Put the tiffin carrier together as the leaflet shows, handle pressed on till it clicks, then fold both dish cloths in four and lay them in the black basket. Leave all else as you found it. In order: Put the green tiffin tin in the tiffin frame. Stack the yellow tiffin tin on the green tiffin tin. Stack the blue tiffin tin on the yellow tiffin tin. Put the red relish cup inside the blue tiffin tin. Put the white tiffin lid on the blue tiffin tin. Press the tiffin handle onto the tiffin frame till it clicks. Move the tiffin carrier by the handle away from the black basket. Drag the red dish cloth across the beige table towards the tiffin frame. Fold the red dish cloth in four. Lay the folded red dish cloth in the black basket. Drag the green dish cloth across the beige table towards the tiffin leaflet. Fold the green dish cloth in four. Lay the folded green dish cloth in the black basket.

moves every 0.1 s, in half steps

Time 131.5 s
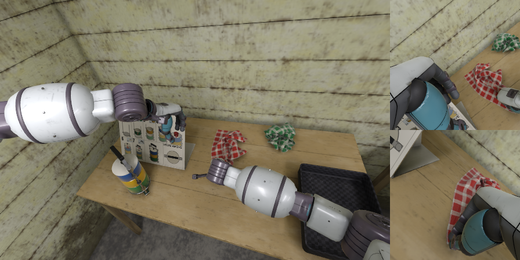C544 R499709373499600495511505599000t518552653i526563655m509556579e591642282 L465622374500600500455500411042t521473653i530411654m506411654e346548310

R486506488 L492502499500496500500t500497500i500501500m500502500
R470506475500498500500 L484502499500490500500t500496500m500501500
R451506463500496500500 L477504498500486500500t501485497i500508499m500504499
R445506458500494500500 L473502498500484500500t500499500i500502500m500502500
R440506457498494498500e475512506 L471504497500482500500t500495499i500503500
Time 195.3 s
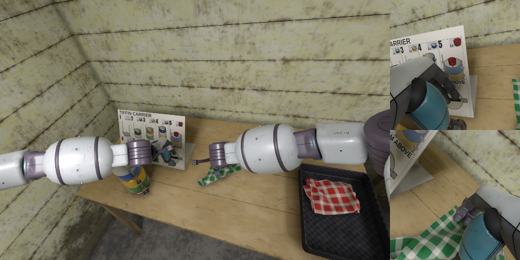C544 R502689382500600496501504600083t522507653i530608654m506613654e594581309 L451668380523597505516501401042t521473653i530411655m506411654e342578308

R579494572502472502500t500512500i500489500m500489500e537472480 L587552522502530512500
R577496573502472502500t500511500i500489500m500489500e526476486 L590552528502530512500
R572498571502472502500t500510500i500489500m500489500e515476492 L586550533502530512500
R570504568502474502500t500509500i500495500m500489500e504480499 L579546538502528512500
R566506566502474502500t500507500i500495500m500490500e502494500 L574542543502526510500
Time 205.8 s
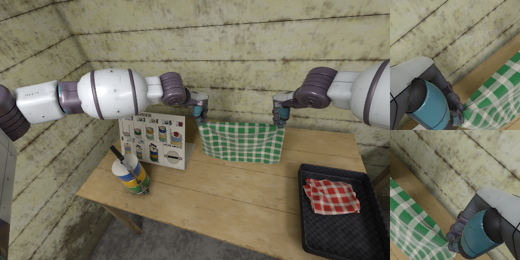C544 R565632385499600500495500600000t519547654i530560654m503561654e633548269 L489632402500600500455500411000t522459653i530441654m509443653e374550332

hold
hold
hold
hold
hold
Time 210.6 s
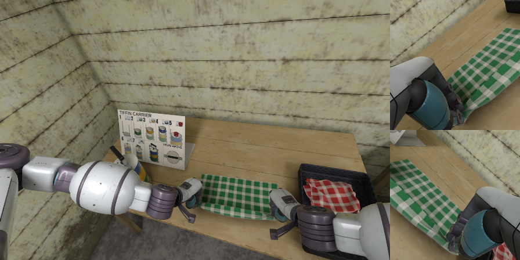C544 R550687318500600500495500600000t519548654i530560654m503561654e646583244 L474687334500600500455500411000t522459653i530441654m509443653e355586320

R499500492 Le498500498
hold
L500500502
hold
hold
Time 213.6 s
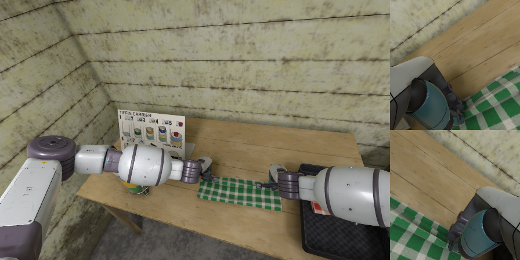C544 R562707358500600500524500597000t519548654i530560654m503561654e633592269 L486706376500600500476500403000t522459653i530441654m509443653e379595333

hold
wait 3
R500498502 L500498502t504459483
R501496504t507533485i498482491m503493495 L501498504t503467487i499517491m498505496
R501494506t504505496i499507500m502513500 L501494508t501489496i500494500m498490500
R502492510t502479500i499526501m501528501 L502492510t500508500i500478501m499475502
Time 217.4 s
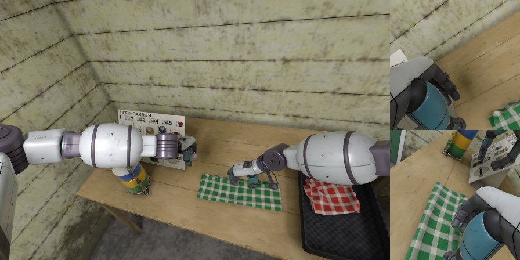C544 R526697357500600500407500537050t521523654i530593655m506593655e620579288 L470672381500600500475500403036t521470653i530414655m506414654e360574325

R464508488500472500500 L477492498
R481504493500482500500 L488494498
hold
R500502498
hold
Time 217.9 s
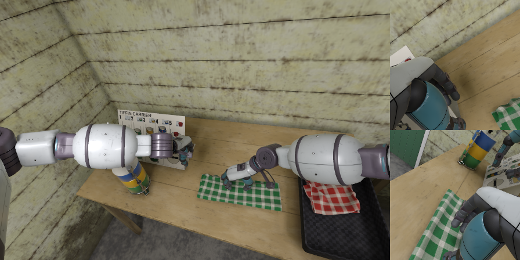C544 R520698355500600500403500524050t521523654i530593655m506593655e618584289 L466671381500600500476500403036t521470653i530414655m506414654e357573323

hold
hold
hold
R500500500 L500500502
hold
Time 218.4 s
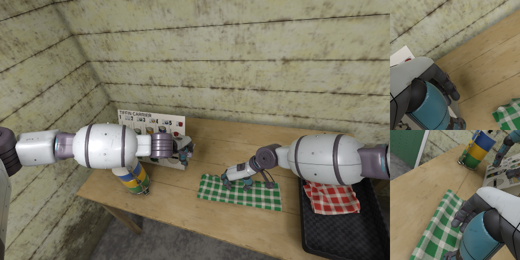C544 R520698355500600500403500524050t521523654i530593655m506593655e618584289 L466671381500600500476500403036t521470653i530414655m506414654e357573323

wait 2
Ri500501500
Rt500494501i499507502m500492496
Rt500482502i497520502m500477482
Rt500471500i494526500m502464459
Rt500471497i493524497m502470451
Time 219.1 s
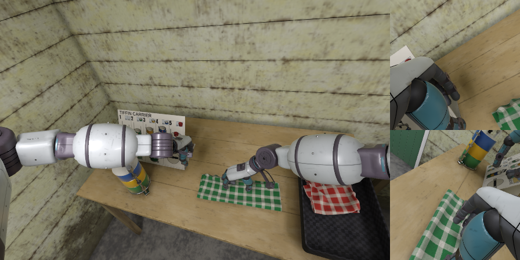C544 R520698355500600500403500524064t521506655i527612657m506569635e618584289 L466671381500600500476500403036t521470653i530414655m506414654e357573323

Rt500480496i495518496m502485459
Rm501497483
Rm500499493
Rm500500496
Rt500507502i500499501
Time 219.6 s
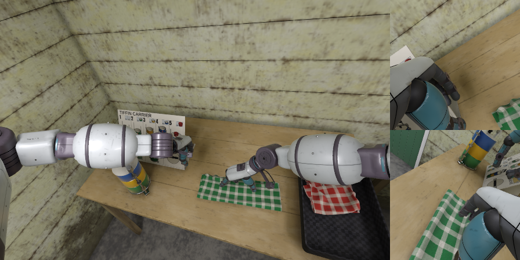C544 R520698355500600500403500524085t521486652i522630653m508554596e618584289 L466671381500600500476500403036t521470653i530414655m506414654e357573323

R500504502t500511502i499495502
R499506506t500513502i499492502
R499510508500498500500t500512500i499490501
R499512508500498502500t500510499i500490500
R499518506t500509500i500490500
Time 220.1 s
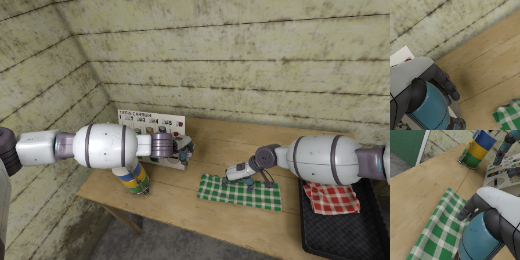C544 R520700356499600500403499523062t521503653i521617655m508554593e618587289 L466671381500600500476500403036t521470653i530414655m506414654e357573323

R499522504t500509500i500490500
R498524502t500510500i500490500
R500524502t500511500i500489500
R500526500t500509500i500489500
R500524500t500502500i500495500
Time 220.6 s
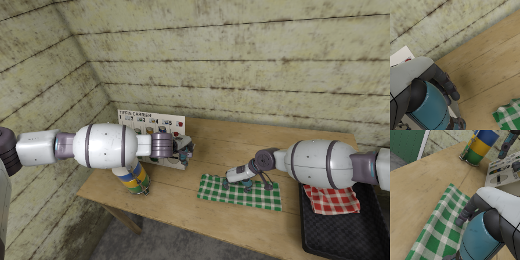C544 R520707357499600500403499523039t521518653i521601655m508554593e616592289 L466671381500600500476500403036t521470653i530414655m506414654e357573323

R500518500t500501500i500495500e493508505
R500514500i500496500
R502512500t501516498i502482498m500500497
Rt502533493i505468493m500499496
Rt503537491i505467491
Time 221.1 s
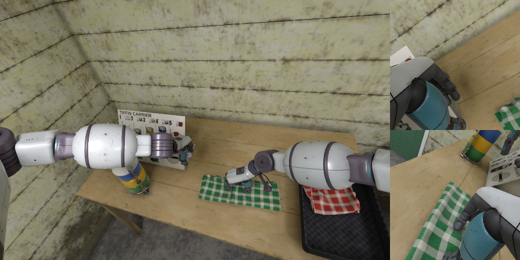C544 R520709357500600500403500523018t522529652i523582653m508554591e615593290 L466671381500600500476500403036t521470653i530414655m506414654e357573323

Rt502524495i503480495m500500496
Rt500504500i500498501m500500496
Rt499496503i499504503m500500496
R500506498t499494503i499505503m500500496
Ri499506503m500500496
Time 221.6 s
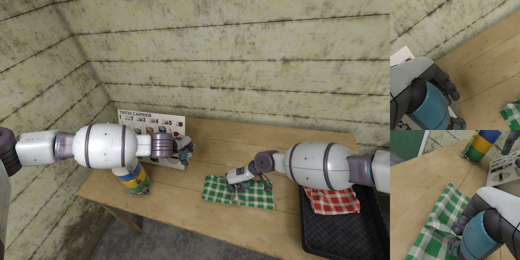C544 R520709357499600500403499523000t522546649i525570651m508554585e615594290 L466671381500600500476500403036t521470653i530414655m506414654e357573323

Rt500494503m500500496
R502510500m500501498
Rt500494502i499505502m500501500
Rt499494502m500501503
Rt500503500i500496500m500500504
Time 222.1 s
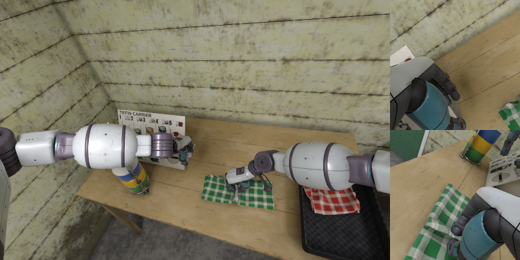C544 R520709357499600500403499523000t522545651i525572653m509555583e615594290 L466671381500600500476500403036t521470653i530414655m506414654e357573323

Rt502516495i503483494m500500503
Rt504530487i506470486m500500499
Rt504531485i506469484m500500497
Rm500500496
Rt504531486m500500496
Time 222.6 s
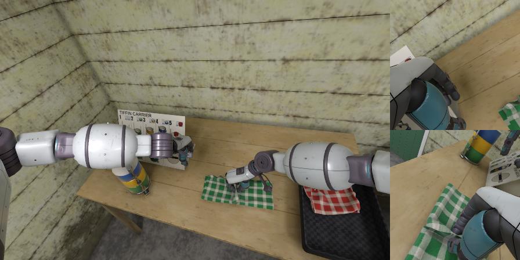C544 R520709357499600500403499523000t523548650i525569652m509555582e615594290 L466671381500600500476500403036t521470653i530414655m506414654e357573323

Ri506469484m500501497
Ri506468484
Rt504531485m500501499
R502504498t504532485
R502490498i507467483
R502468500
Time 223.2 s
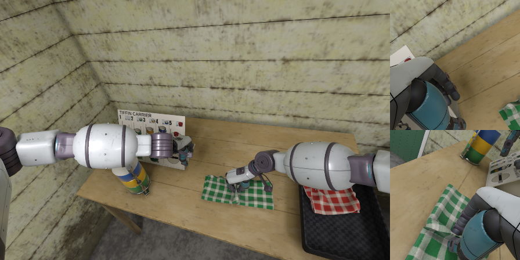C544 R520708357499600500403499523000t522548651i525568653m509556579e616593289 L466671381500600499476499403036t521470653i530414655m506414654e357573323

R502444502t504533485e510458500
R500426500t504534484i507466482e512446500
R498416498e513444496
R500412498e515444492
R502410502e515444492
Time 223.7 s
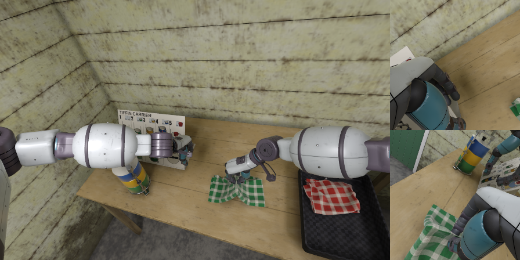C544 R520687357499600501403499523000t522548651i525568653m509556579e620580288 L466671381500600500476500403036t521470653i530414655m506414654e357573323

R504414497e516448487
R507414491e519452483
R521420480e529452469
R539440463
R552458449498502498500
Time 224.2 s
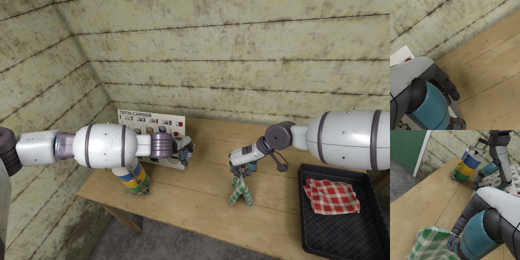C544 R525667352499600501403499523000t522548651i525568653m509556579e627567281 L466671381500600499476499403036t521470653i530414655m506414654e357573323

R561470441498504498500
R563480439498504500500e553484425
R563482439498504500500e550486421
R563480439500504500500e545488418
R563480439500504498500e545492414
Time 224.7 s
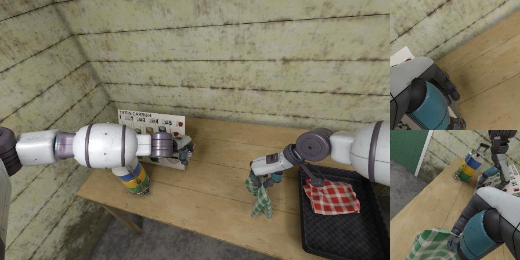C544 R542661336499600501404499527000t522548651i525568653m509556579e640563260 L466671381500600500476500403036t521470653i530414655m506414654e357573323

R563482439498504498500e540498412
R563484439e538502409
R558482446498502500500e532500412
R547488454498504500500e525502427
R531492469
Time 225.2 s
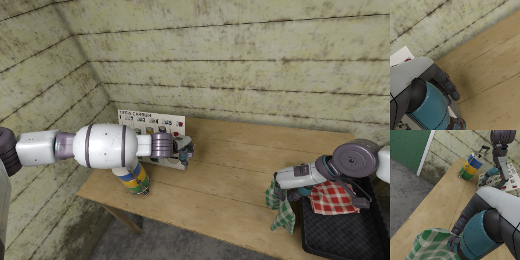C544 R556657321499600500405499530000t522548651i525568653m509556579e649563237 L466671381500600499476499403036t521470653i530414655m506414654e357573323

R514496488
hold
hold
R500500502
hold
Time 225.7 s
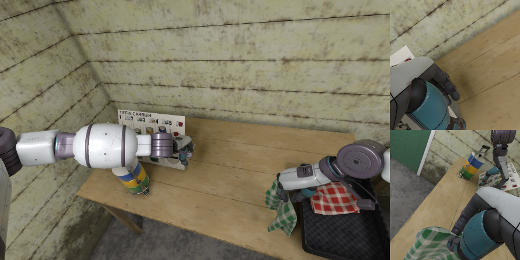C544 R557657321500600500405500530000t522548651i525568653m509556579e650563234 L466671381500600499476499403036t521470653i530414655m506414654e357573323

hold
R502498500
hold
hold
hold
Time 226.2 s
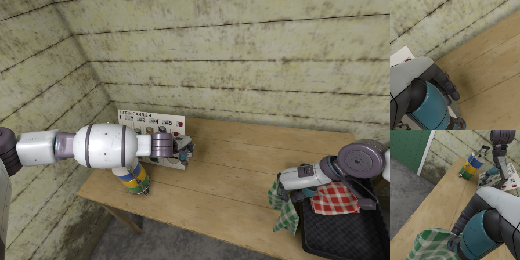C544 R557657321500600500405500530000t522548651i525568653m509556579e650563234 L466671381500600500476500403036t521470653i530414655m506414654e357573323

hold
hold
hold
hold
hold
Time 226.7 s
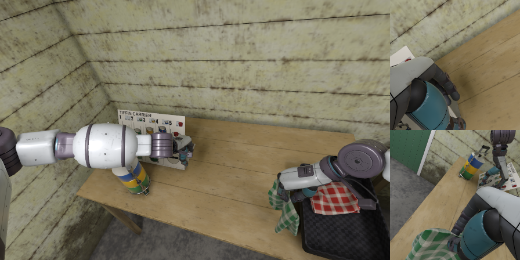C544 R557657321500600500405500530000t522548651i525568653m509556579e650563234 L466671381500600500476500403036t521470653i530414655m506414654e357573323

hold
hold
hold
hold
hold
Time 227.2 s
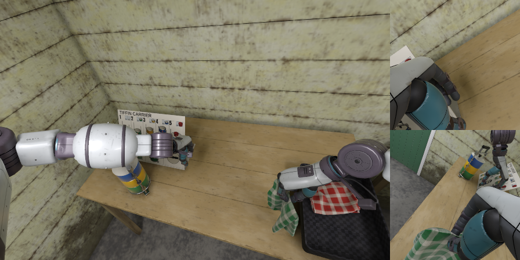C544 R557657321500600500405500530000t522548651i525568653m509556579e650563234 L466671381500600500476500403036t521470653i530414655m506414654e357573323

hold
hold
hold
hold
hold
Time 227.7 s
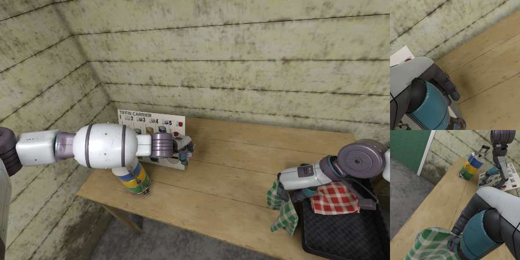C544 R557657321500600500405500530000t522548651i525568653m509556579e650563234 L466671381500600500476500403036t521470653i530414655m506414654e357573323

hold
hold
hold
hold
hold
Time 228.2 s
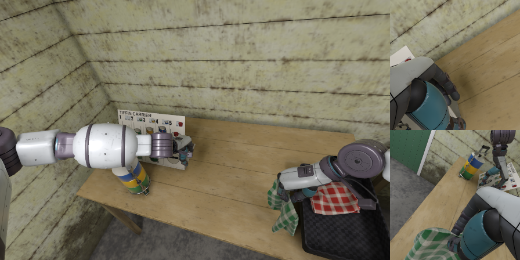C544 R557657321500600500405500530000t522548651i525568653m509556579e650563234 L466671381500600500476500403036t521470653i530414655m506414654e357573323

hold
hold
hold
hold
hold
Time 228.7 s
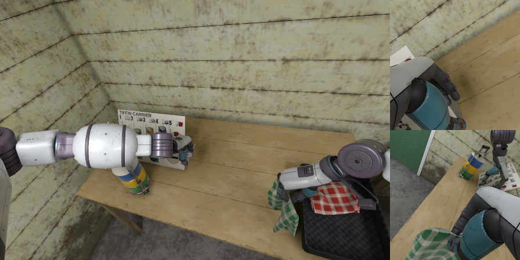C544 R557657321500600500405500530000t522548651i525568653m509556579e650563234 L466671381500600500476500403036t521470653i530414655m506414654e357573323

R509522494
R518544487
R534560482
R545562480500500502500e507524470
R559560478503500504500e509524458
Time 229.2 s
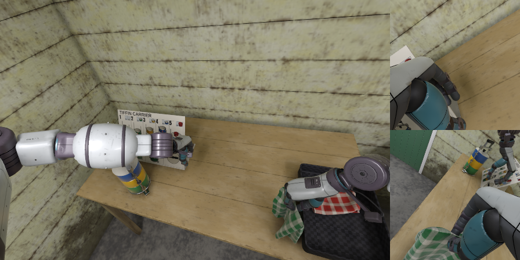C544 R565669317499600500405499530000t522548651i525568653m509556579e651568230 L466671381500600500476500403036t521470653i530414655m506414654e357573323

R567554477503500506500e510524450
R571550476501500506500e510524448
R573544478501500506500i507465482e506520452
R573546478501500506500
R573548478503500506500t504535484
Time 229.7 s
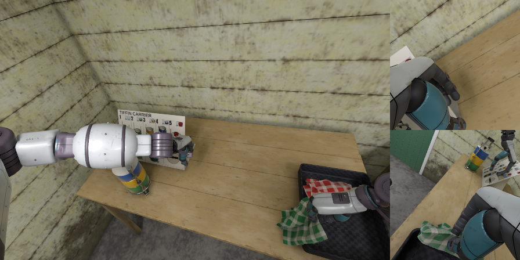C544 R584682310493600502405493530000t522548651i525568654m509556579e653574217 L466671381500600500476500403036t521470653i530414655m506414654e357573323

R572548480503500506500t504536483i507465481
R572548480501500506500
R571550478501500504500i507464481
R569548479501500504500
R567546479501500504500t504536482e500506490
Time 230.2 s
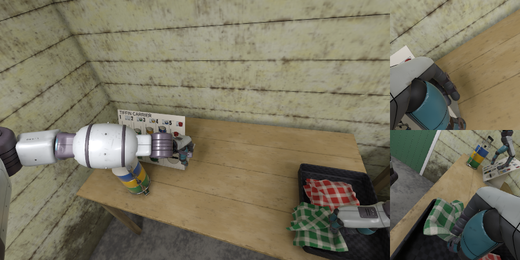C544 R602694304488599503405488530000t522548652i525567654m509556579e653578210 L466671381500600500476500403036t521470653i530414655m506414654e357573323

R564540481t504537482i507464480e499506496
R558532484502500502500e499506496
R552528485
R550526484
R546522486
